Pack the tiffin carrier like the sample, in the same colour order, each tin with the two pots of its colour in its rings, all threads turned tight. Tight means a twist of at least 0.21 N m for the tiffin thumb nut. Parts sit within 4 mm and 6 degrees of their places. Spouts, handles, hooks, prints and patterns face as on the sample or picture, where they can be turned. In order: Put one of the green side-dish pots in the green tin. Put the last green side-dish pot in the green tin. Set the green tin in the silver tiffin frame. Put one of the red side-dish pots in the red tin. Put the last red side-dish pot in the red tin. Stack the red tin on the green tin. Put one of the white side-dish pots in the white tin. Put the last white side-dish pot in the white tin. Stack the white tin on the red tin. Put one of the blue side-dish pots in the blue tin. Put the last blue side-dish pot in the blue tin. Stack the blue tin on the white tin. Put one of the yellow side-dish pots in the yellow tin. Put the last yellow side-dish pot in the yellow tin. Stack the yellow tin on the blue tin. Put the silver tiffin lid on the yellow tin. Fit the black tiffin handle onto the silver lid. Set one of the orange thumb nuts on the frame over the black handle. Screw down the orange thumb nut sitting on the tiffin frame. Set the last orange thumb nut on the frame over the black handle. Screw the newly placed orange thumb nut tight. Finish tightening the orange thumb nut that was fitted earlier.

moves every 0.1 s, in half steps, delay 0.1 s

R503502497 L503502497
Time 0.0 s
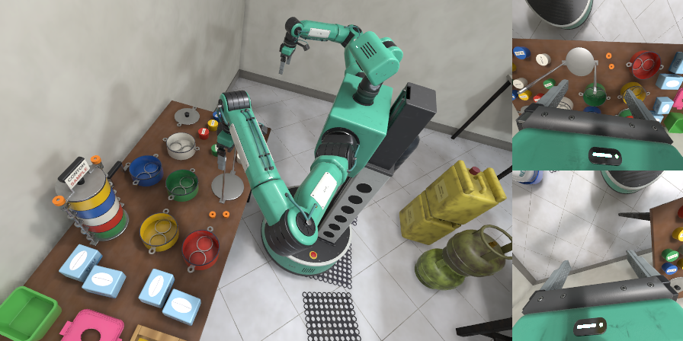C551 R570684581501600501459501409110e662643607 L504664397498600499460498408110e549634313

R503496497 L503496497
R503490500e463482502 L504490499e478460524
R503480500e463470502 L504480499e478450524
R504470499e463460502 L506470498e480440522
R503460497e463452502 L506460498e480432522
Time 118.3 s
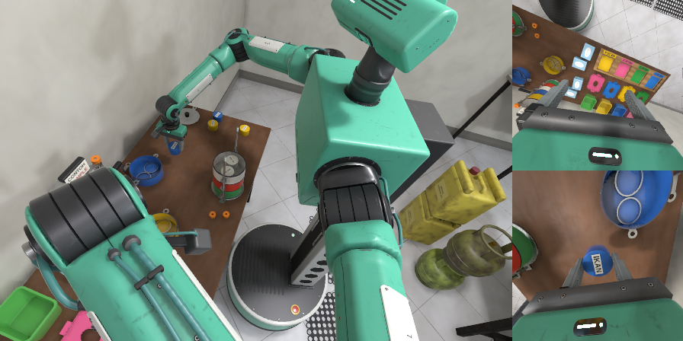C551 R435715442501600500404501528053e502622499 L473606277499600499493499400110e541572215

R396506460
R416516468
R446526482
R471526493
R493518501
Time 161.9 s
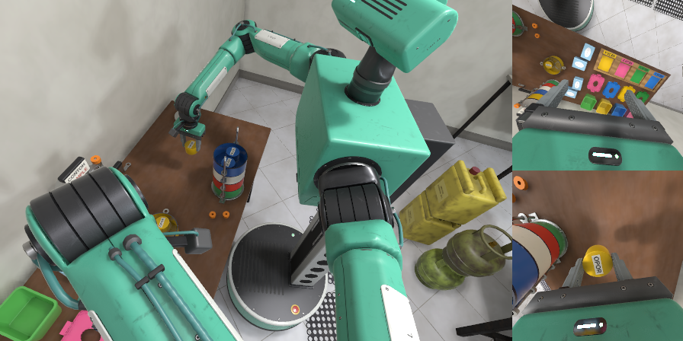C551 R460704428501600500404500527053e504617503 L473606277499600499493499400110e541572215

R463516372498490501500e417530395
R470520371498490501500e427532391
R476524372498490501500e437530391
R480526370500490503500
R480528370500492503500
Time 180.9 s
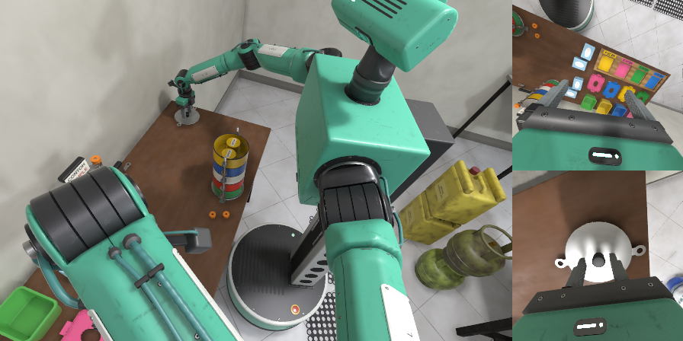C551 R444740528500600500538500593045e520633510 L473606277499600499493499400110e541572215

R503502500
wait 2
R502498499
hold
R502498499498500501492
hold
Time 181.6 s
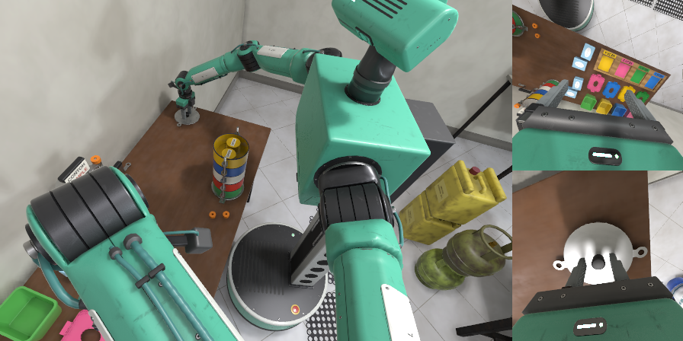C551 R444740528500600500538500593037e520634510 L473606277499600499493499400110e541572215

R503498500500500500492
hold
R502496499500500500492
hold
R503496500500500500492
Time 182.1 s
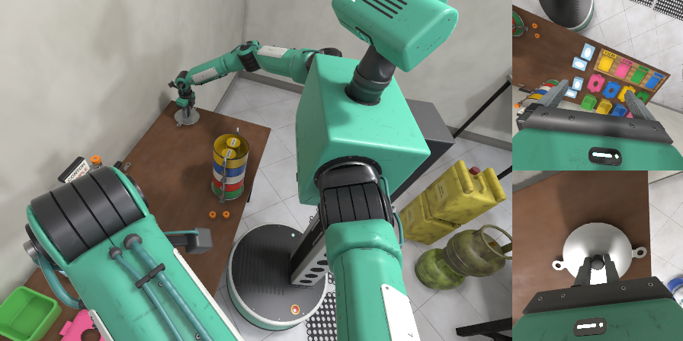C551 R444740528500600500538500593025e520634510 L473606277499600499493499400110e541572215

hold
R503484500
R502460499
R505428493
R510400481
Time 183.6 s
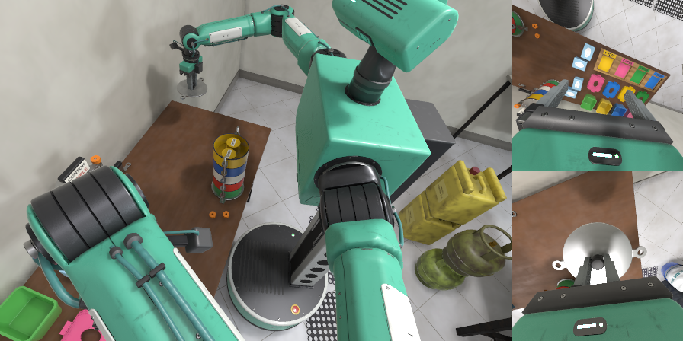C551 R459670502499600500538500593024e547603529 L473606277499600499493499400110e540572215

R531390443e508472504
R527406451e503480500
R522426464e499484498
R515446474
R510468484
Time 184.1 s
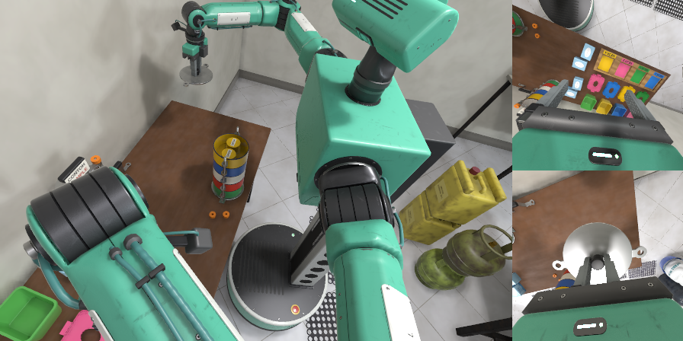C551 R465648491500600500538500593024e550597530 L473606277499600499493499400110e540572215

R506486492
hold
hold
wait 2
B499498503
B497491512
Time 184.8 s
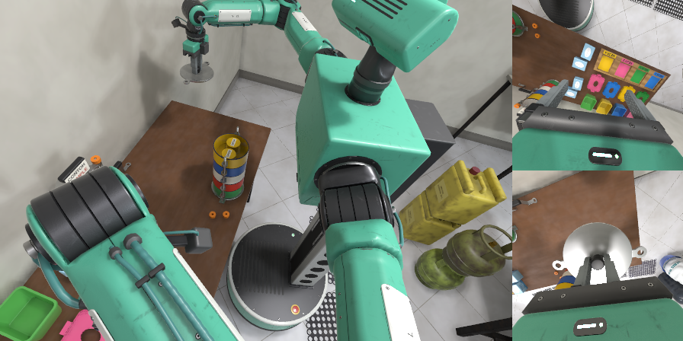C551 R465647490500600500538500593024e549597530 L473606277499600499493499400110e541572215

B494480525
B491469538
B488460550
B486452560
B483445570
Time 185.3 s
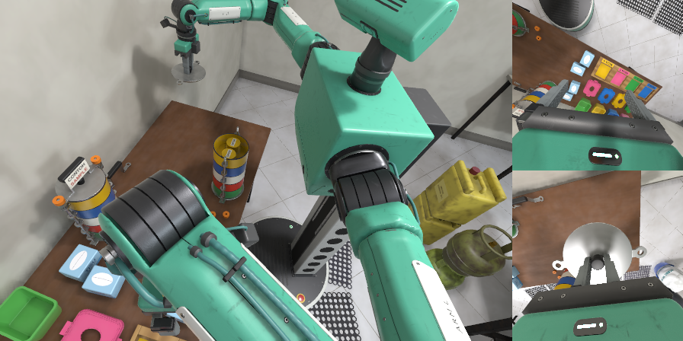C551 R453648489500600499524501597024e532597540 L491606280499600498508498400110e569572226

B481440576
R525480479 B481438578
B482438579
B485436579
B489437575
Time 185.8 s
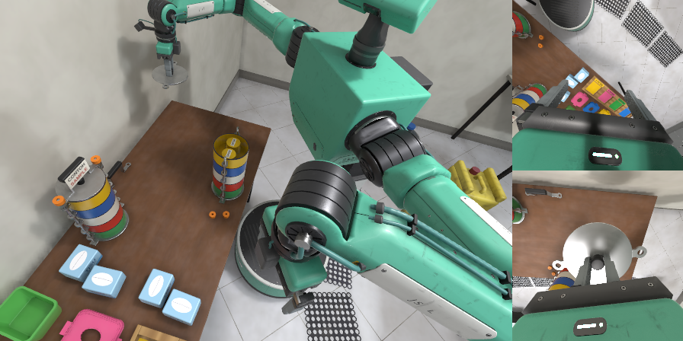C551 R436647478500600500496500600024e497597550 L531606288500600498535499406110e622575259

B488443568
B488453558
B488464548
B491476535
B494485522
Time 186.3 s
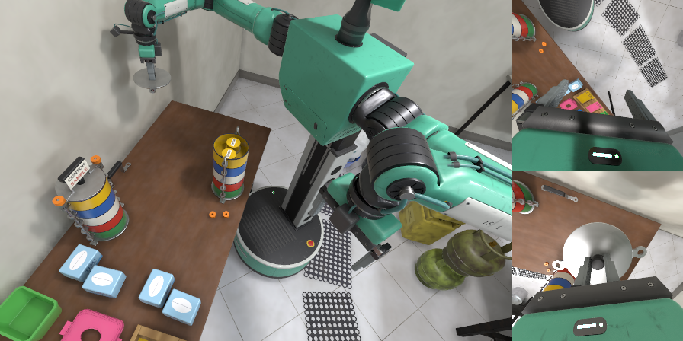C551 R425646468499600500475500597024e468597551 L559606302499600498554499416110e648574291

B497493509
hold
hold
hold
hold
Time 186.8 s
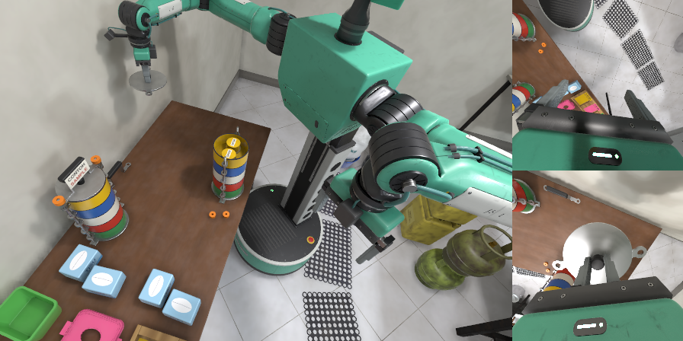C551 R424647468500600500474500597024e466597550 L558606302500600498555499416110e649572294

hold
hold
R522500489500502500500
R548502473500506500500
R575504456500510500500
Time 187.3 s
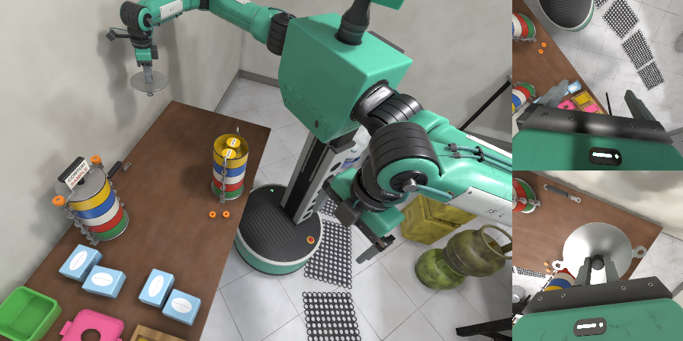C551 R429648465500600500477500597024e466597550 L557606303500600498555498416110e649572294

R593506443500514500500
R605508435500518500500
R611508433499522498500
R611508433499526498500e466496450
R611508433499526498500e461494438
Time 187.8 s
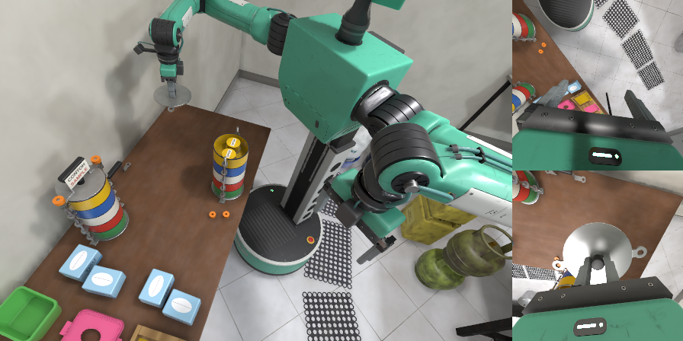C551 R457650448500600500496500600024e460598542 L557606303500600498555499416110e649572294

R611508433499526498500e457498424
R611510433499526498500e455502412
R611508433499524498500e455500397
R611510433500522500500e453504385
R608510436502520499500e460506374
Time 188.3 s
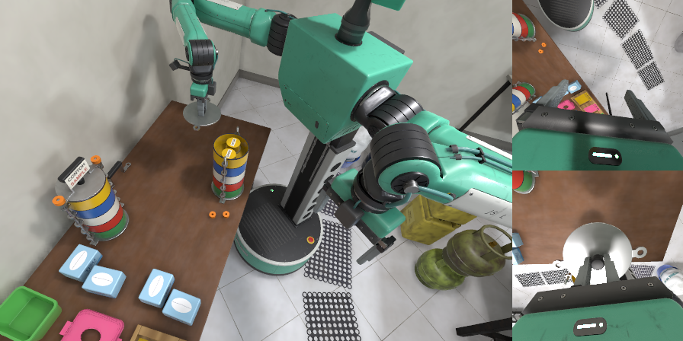C551 R482653432499600500516500599024e448598518 L558606303500600498555499416110e649572294

R603514440500516497500e471508368
R591518447499510498500e479510379
R576520457e491514396
R551522473e496514430
R530522486
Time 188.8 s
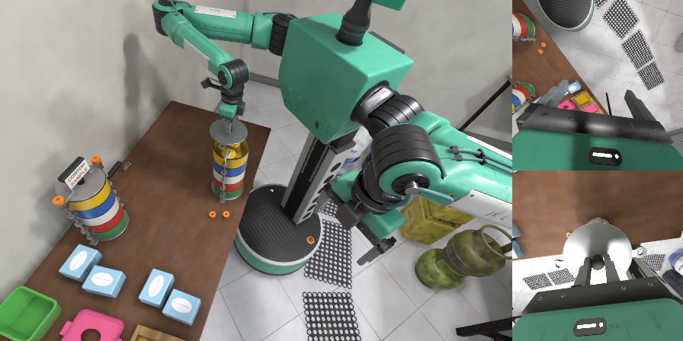C551 R504658419500600500524500597024e444600489 L558606302500600498555499416110e649572294

R512512495
hold
R500498503
hold
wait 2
R501498504
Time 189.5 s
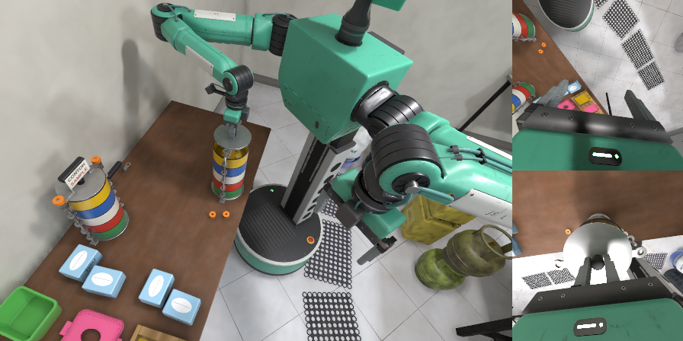C551 R505660418500600500524500597024e444601487 L558606302500600498555499416110e649572294

R501498507
hold
hold
hold
R498512504503500500500
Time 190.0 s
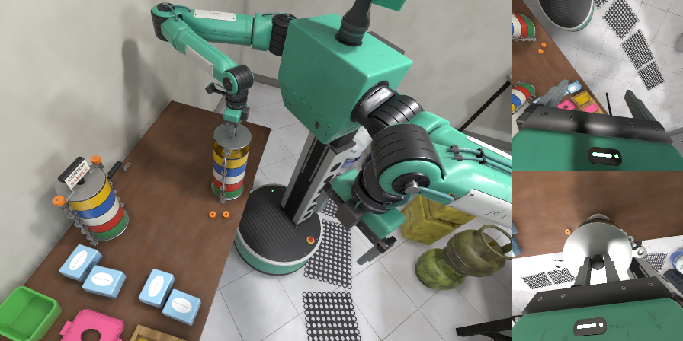C551 R505660418500600500524500597024e444601488 L558606302500600498555499416110e649572294

R498526507
R498528507501500502500
R500520506
R501510504
hold
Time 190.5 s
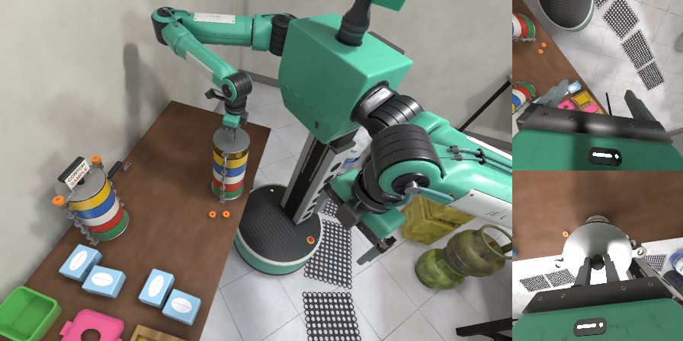C551 R505666419499600501524499597024e444605488 L558606302500600498555499416110e649572294

hold
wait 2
R501508502
R501518502
R501526502
R500526503
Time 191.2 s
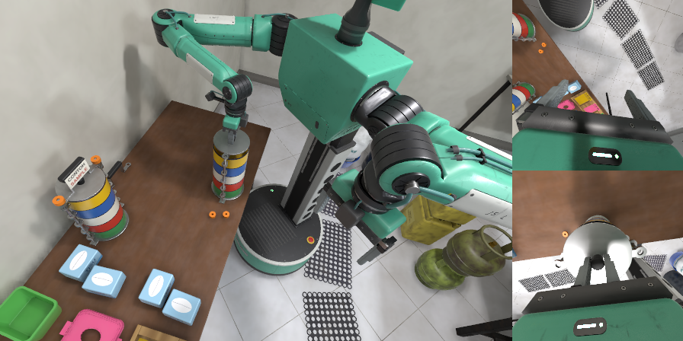C551 R505669419499600501524499597024e444607487 L558606302500600498555499416110e649572294

R500524503
R500520503
R501512504
hold
hold
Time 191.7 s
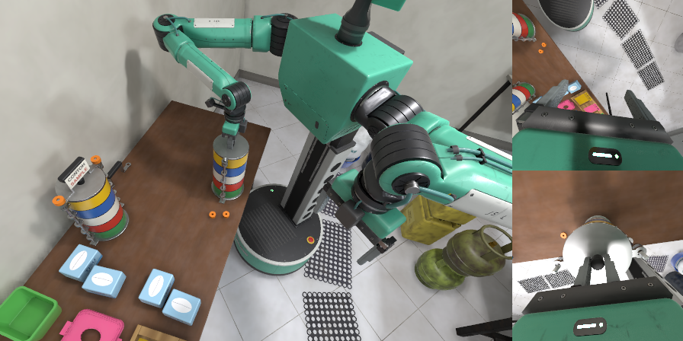C551 R505674419499600501524499597024e444610488 L558606302500600498555499416110e649572294

hold
hold
R501500502499500498526
R501494502
R500476503500500500500
R494454505
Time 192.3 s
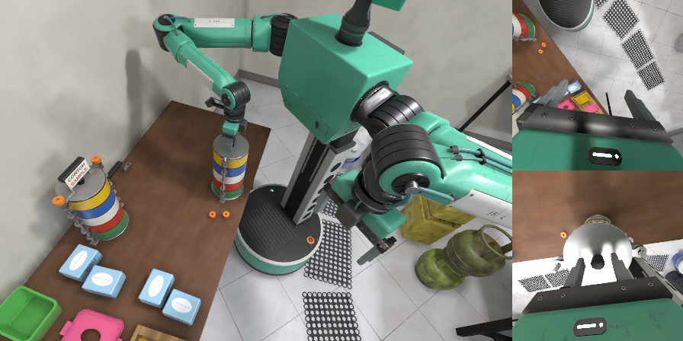C551 R505672419500600501524499597050e444609488 L558606302500600498555499416110e649572294

R468440511500496500500e498456535
R434440521500490500500e502452568
R402468530503482500500e506470594
R380502535504472499500e513490596
R371526535506462500500e517500585 Le494502500
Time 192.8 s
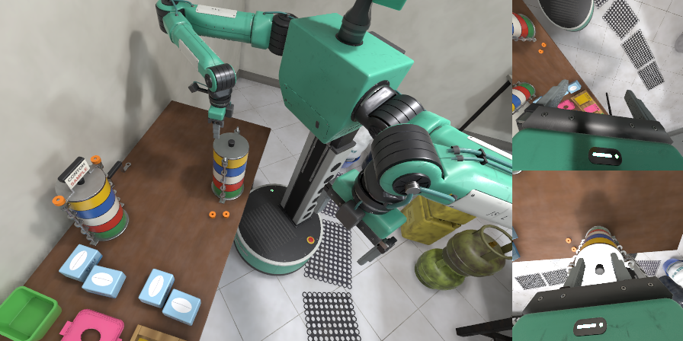C551 R486663424500600502511498599050e445601506 L558606303500600498555499416110e649572294

R371536535506456500500e517508570
R371538533507452502500e514508554
R372542531505450503500e511504535
R373546526505446503500
R372550521507442505500
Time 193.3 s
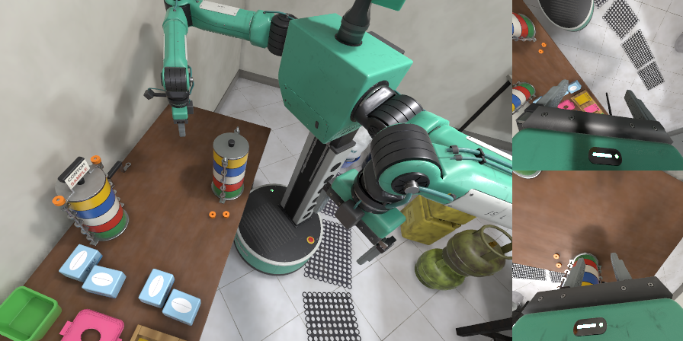C551 R451673431498600507469492595050e449603519 L558606303500600498555499416110e649572294

R373558513507442505500
R375564503506442508500
R379568492506442508500
R382572487505444509500e488522448
R387578477504446507500
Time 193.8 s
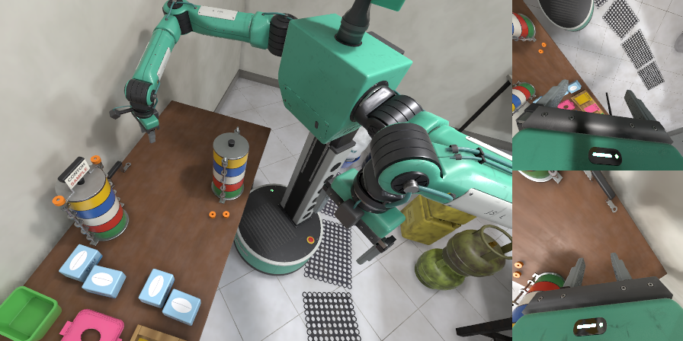C551 R419691432490599510427486566050e447608512 L557606303500600498555499416110e649572294

R391580469504448507500
R398584463504454507500
R404580460501460507500
R420570463500468506500
R437558469500476506500
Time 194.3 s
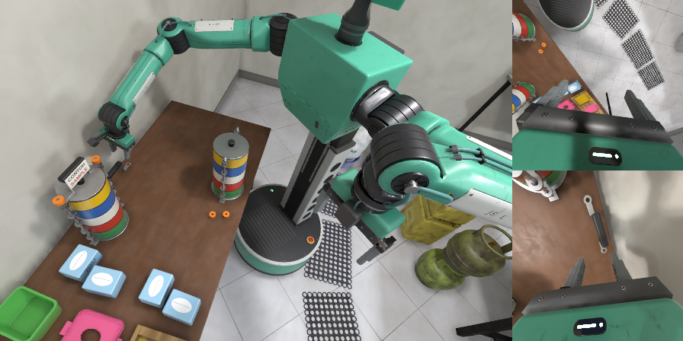C551 R390713423482598507407481532050e446619493 L557606302500600498555499416110e649572294

R457542476500484506500
R473526483500490503500
R487512490
R496504495498498501500
R502500499
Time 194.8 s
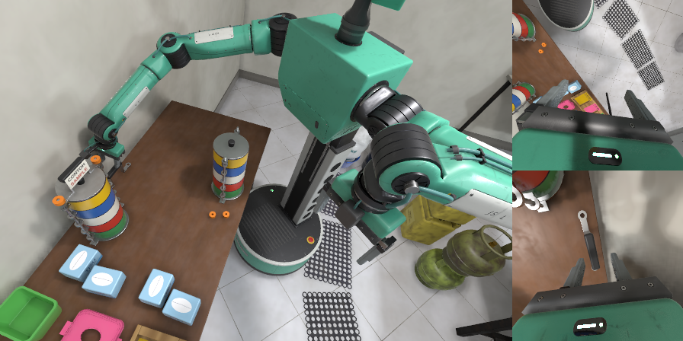C551 R385718420481598506406480526050e447624484 L558606302500600498555499416110e649572294

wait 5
R503498500
hold
R503498500
hold
hold
R501518504500500500495
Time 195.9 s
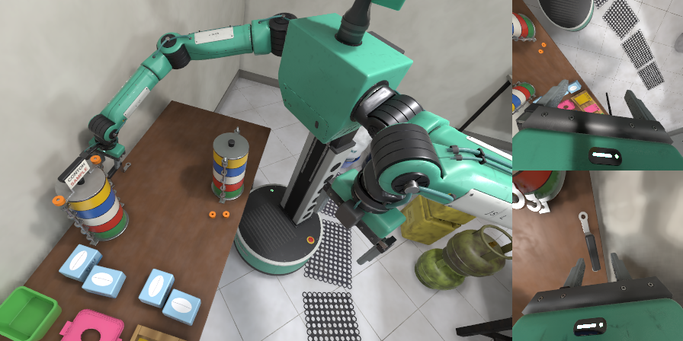C551 R385718419480598505406479526050e447624484 L558606302500600498555499416110e649572294

R501540504
R504554505
R501552504
R501542504
R501526502
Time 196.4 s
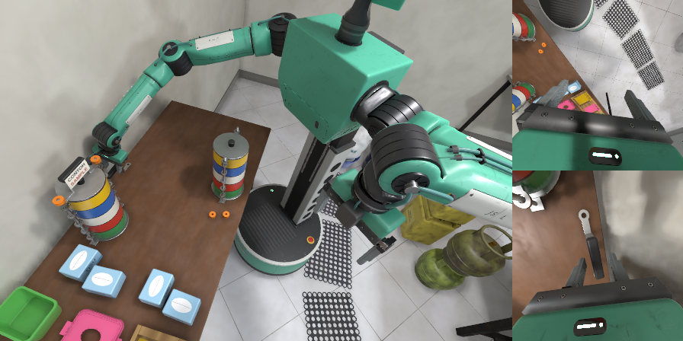C551 R385730420481598506406480526045e450631479 L557606302500600498555499416110e649572294

R501510502
hold
hold
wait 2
R501498502500500500492
hold
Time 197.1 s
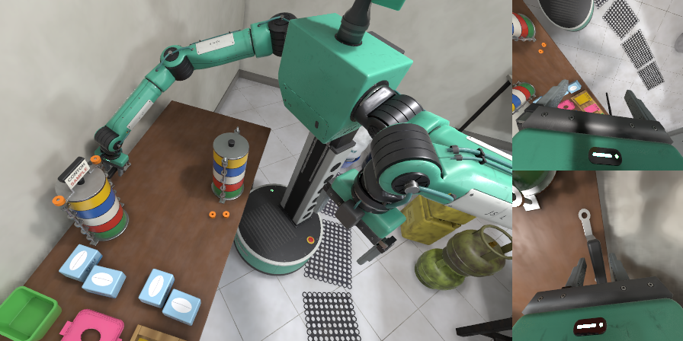C551 R385732420480598506406479526045e450632478 L558606302500600498555499416110e649572294

R503498503500500500492
hold
R501498504500500500492
R501498502
R501500502500500500492
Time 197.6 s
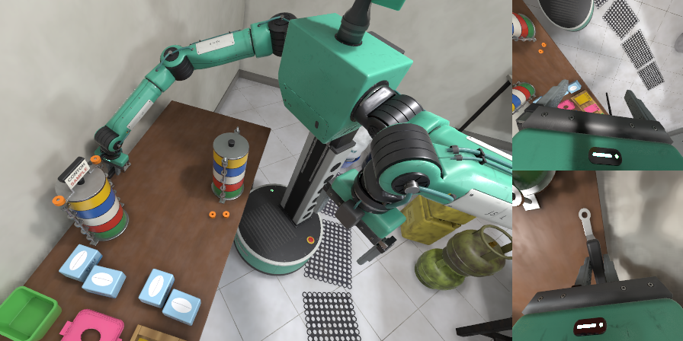C551 R385732420480598506406480526022e450632478 L558606303500600498555499416110e649572294

hold
hold
hold
R500488503
R500466503
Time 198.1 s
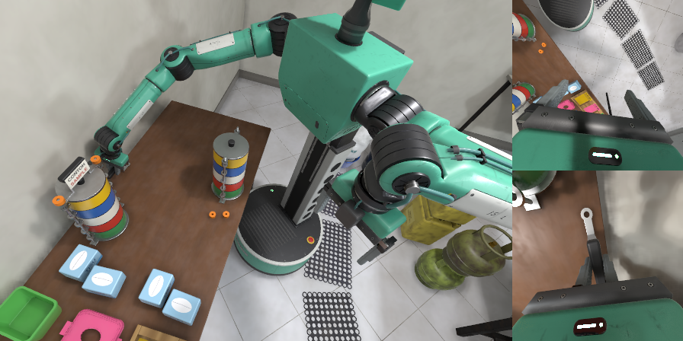C551 R385731420481598506406480526020e450632478 L558606302500600498555499416110e649572294

R500436503
R501406502
R508388504498500501492
R518384503e484432540
R535388502
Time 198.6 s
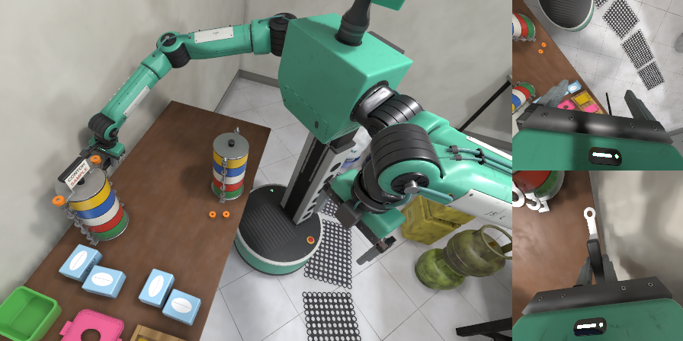C551 R387708420479598505406479526019e446618489 L558606303500600498555499416110e649572294

R554394502500500497500
R574406501500500494500
R589416501499500493500
R604430499499498493500
R613440502499498493500
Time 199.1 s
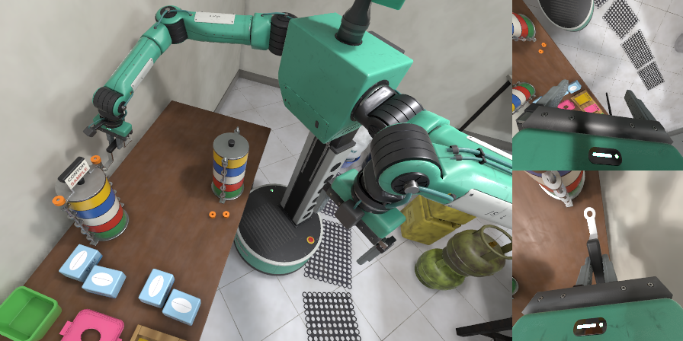C551 R406685420483598504405482525019e445605502 L558606303500600498555499416110e649572294

R619448499498500491500
R622452499498500491500e504478523
R624454498498500491500e503478519
R625454500498498491500e502480512
R625456500498498488500e500488506
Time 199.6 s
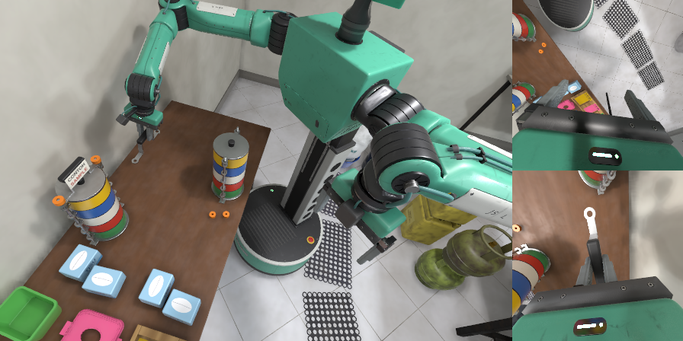C551 R434673420488599502404487525019e446599510 L558606303500600498555499416110e649572294

R624452498498500488500e500484497
R624454498499500490500e497486490
R625454500498498491500e499484483
R625456500498498491500
R625456500499500493500
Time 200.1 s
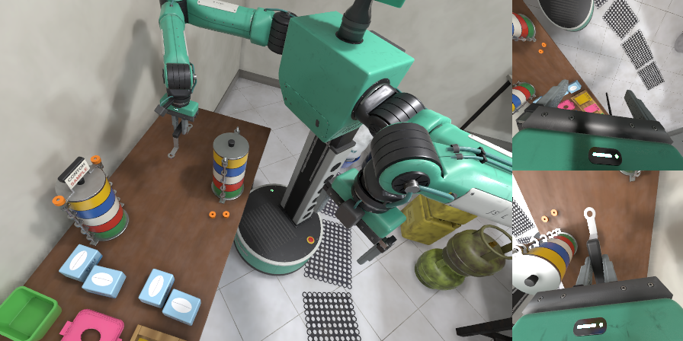C551 R469660419496600500403496524019e446595508 L558607303500600498555499416110e649573294

R621452498499500493500
R621458498499500493500
R612466500
R598474502e494480440
R577488501500500497500e496486446
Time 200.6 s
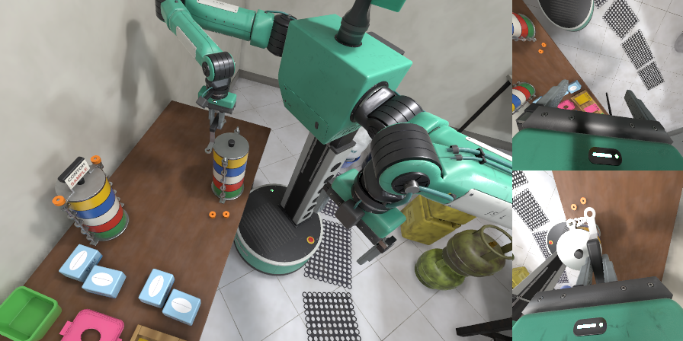C551 R498650419499600500403499524019e444590494 L558606302500600498555499416110e649572294

R552502500e496498461
R530510501e499506474
Re501502489
hold
hold
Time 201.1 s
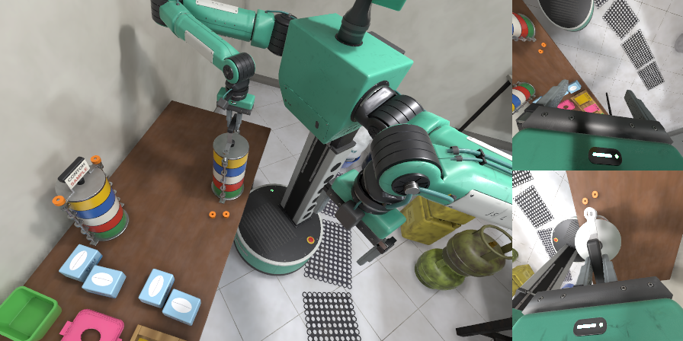C551 R505651419500600500403500524019e444589488 L558606302500600498555499416110e648572294

hold
hold
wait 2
R500500506
hold
hold
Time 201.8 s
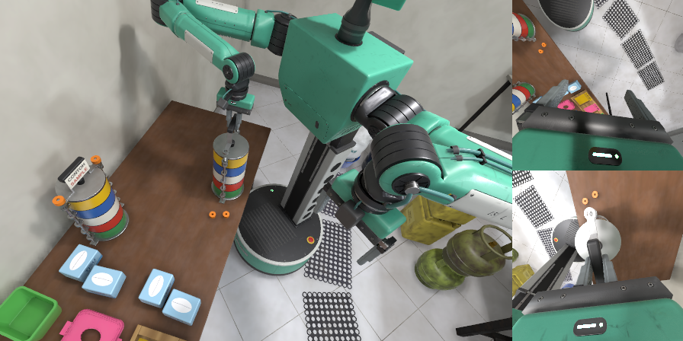C551 R505651419500600500403500524019e444590489 L558606302500600498555499416110e649572294

hold
R498510504500496503500
R498522504501494504500
R500526506
R501520504
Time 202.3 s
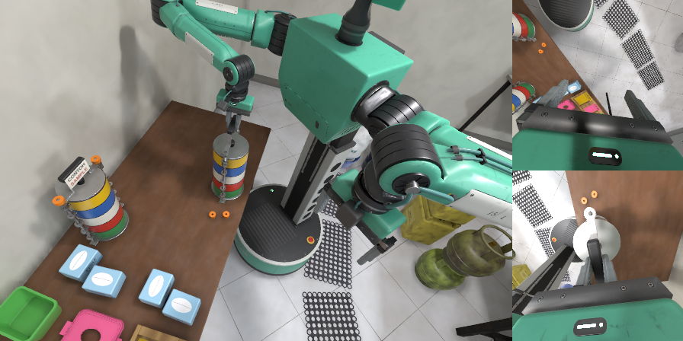C551 R504655419498600501402498522019e444592488 L558606302500600498555499416110e649572294

R501510504
hold
hold
hold
hold
R500504500
